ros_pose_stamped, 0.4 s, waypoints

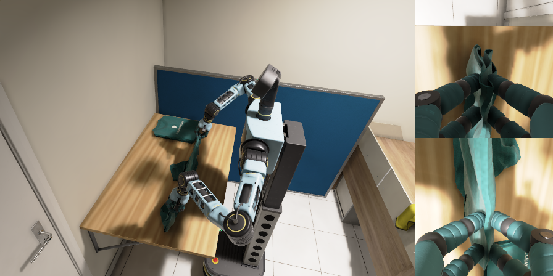R 381 -280 246, 28 0 -96, 96 0 28, 0, tips 18 -5 132, 19 11 133, -19 10 133, -19 -7 133. L 386 297 255, 28 0 -96, 96 0 28, 0, tips 19 8 131, 19 -8 132, -19 -9 132, -19 7 132. Base. Camera 179 992 1259, 9 -78 -62, -98 -18 8
right_pose: {position: {x: 0.3813, y: -0.2804, z: 0.2463}, orientation: {x: 0.700, y: 0.700, z: 0.100, w: 0.101}}
right_gripper: {position: 0.0000}
right_thumb: {thumb_x: 0.0182, thumb_y: -0.0047, thumb_z: 0.1325}
right_index: {index_x: 0.0186, index_y: 0.0115, index_z: 0.1325}
right_middle: {middle_x: -0.0186, middle_y: 0.0100, middle_z: 0.1328}
right_ring: {ring_x: -0.0186, ring_y: -0.0069, ring_z: 0.1330}
left_pose: {position: {x: 0.3862, y: 0.2973, z: 0.2555}, orientation: {x: 0.701, y: 0.699, z: 0.101, w: 0.102}}
left_gripper: {position: 0.0000}
left_thumb: {thumb_x: 0.0186, thumb_y: 0.0081, thumb_z: 0.1309}
left_index: {index_x: 0.0186, index_y: -0.0081, index_z: 0.1320}
left_middle: {middle_x: -0.0186, middle_y: -0.0087, middle_z: 0.1323}
left_ring: {ring_x: -0.0186, ring_y: 0.0074, ring_z: 0.1323}
base: {forward: 0.0000, left: 0.0000, turn_left: 0.000}

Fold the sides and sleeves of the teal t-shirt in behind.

right_pose: {position: {x: 0.4388, y: -0.2806, z: 0.3158}, orientation: {x: 0.696, y: 0.696, z: 0.125, w: 0.124}}
right_thumb: {thumb_x: 0.0184, thumb_y: 0.0286, thumb_z: 0.1087}
right_index: {index_x: 0.0186, index_y: -0.0342, index_z: 0.0957}
right_middle: {middle_x: -0.0186, middle_y: -0.0348, middle_z: 0.0949}
right_ring: {ring_x: -0.0186, ring_y: 0.0376, ring_z: 0.0932}
left_pose: {position: {x: 0.4455, y: 0.2970, z: 0.3224}, orientation: {x: 0.697, y: 0.695, z: 0.126, w: 0.124}}
left_thumb: {thumb_x: 0.0185, thumb_y: -0.0218, thumb_z: 0.1110}
left_index: {index_x: 0.0186, index_y: 0.0358, index_z: 0.0950}
left_middle: {middle_x: -0.0186, middle_y: 0.0356, middle_z: 0.0945}
left_ring: {ring_x: -0.0186, ring_y: -0.0347, ring_z: 0.0953}
base: {forward: 0.0000, left: -0.0001, turn_left: 0.000}
